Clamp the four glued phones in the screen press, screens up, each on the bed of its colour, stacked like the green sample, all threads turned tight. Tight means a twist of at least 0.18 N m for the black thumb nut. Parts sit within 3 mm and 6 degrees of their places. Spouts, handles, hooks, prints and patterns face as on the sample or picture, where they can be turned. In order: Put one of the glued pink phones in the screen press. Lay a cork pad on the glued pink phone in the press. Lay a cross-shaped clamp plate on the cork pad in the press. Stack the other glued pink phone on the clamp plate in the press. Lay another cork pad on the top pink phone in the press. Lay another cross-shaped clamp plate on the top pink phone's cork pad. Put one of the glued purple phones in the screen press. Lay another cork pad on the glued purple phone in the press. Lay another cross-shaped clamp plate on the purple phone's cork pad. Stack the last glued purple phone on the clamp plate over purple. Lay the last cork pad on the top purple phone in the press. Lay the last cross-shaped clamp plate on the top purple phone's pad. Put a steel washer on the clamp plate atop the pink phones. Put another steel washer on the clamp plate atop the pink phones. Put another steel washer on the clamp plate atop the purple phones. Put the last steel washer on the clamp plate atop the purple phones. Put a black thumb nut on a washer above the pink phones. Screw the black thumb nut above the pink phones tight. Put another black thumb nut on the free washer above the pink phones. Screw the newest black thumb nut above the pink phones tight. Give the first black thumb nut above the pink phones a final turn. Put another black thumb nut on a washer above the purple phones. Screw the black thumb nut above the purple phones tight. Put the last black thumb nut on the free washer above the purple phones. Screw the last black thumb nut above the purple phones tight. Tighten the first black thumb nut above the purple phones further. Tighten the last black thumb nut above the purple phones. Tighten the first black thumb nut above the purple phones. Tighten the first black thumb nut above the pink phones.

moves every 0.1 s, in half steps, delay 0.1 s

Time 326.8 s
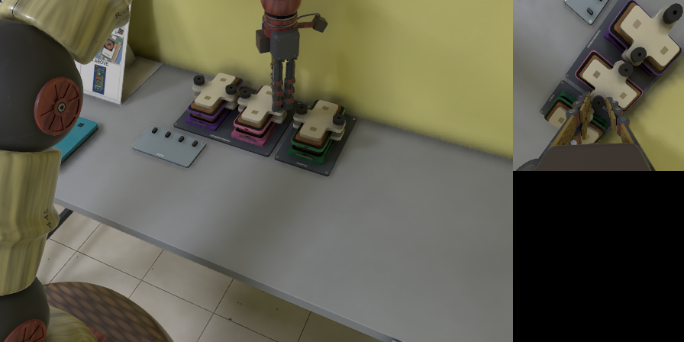C547 R512663459500600501473499596032e472540377

hold
hold
hold
hold
hold
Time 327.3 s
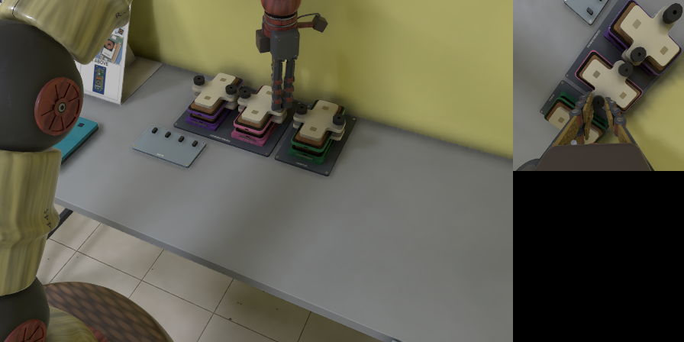C547 R512663459500600501473499596024e472540377

hold
R500496498500506500500
R500496498500522500500
R500496498500538500500
R501496496500546500500
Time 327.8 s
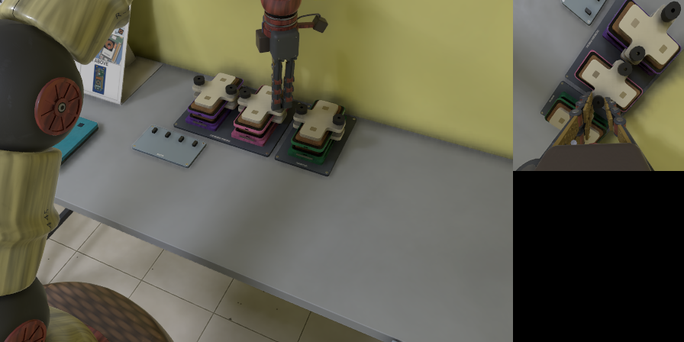C547 R512663459500600501478499598024e472540377

R501496496500542500500
R501496496500526500500
hold
hold
R501496496500502500510
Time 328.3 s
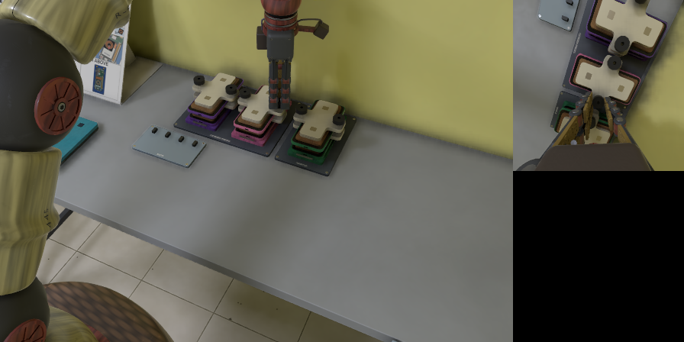C547 R512663459500600501504499600024e472540377

R501496496500502500508
hold
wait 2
R500496498
hold
R500490498
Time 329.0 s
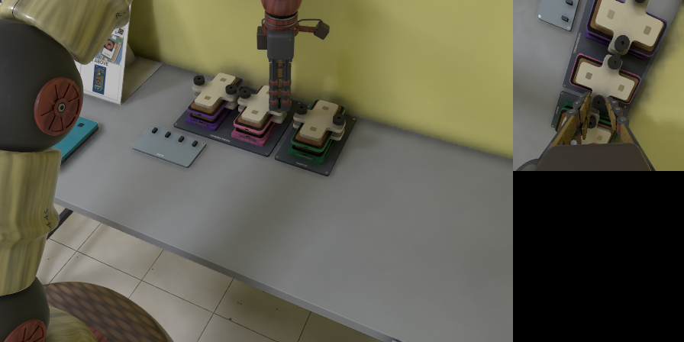C547 R512663459500600501505499600032e472540377

R500482498
R500462498
R499444496500500500528
R493424482
R485414464
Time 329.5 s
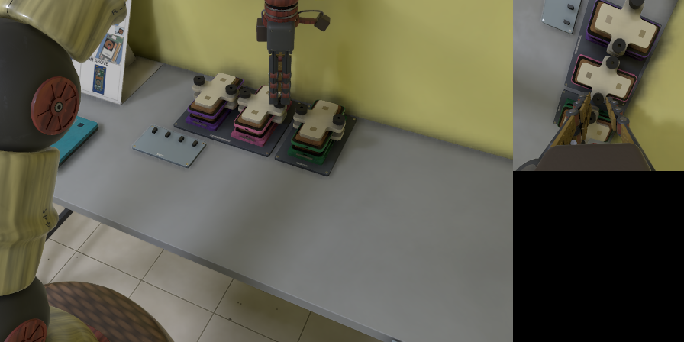C547 R512657459500600501505499600032e471537375

R473418442
R466430426
R464448423
R470458437
R479472453
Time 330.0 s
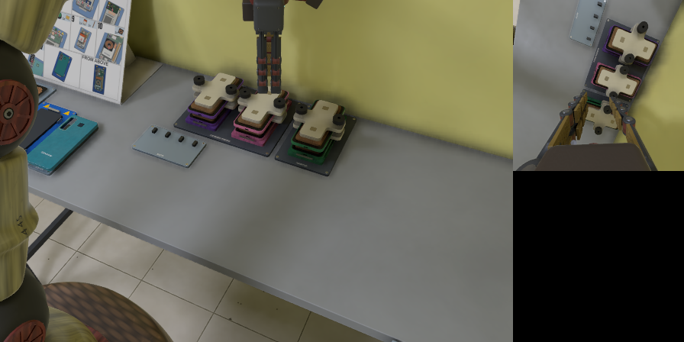C547 R506640447500600501505499600046e464521361

R487482471
R495490485
hold
hold
hold
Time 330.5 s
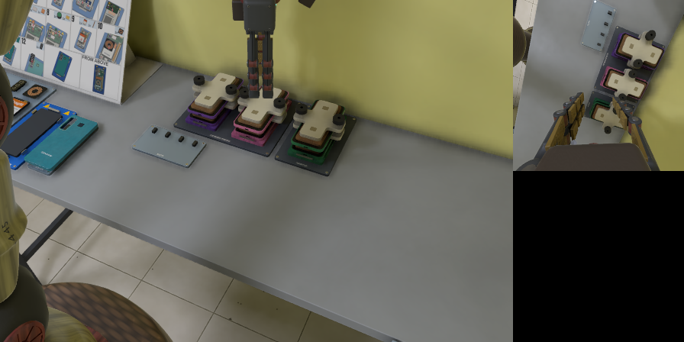C547 R502635439500600501505499600060e462517355

hold
hold
hold
hold
hold
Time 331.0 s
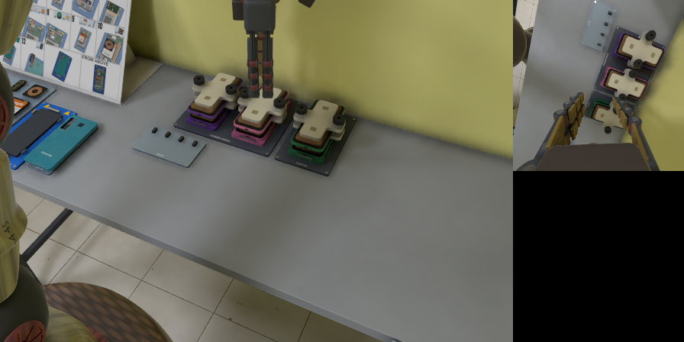C547 R502635439500600500505500600060e462517355

hold
hold
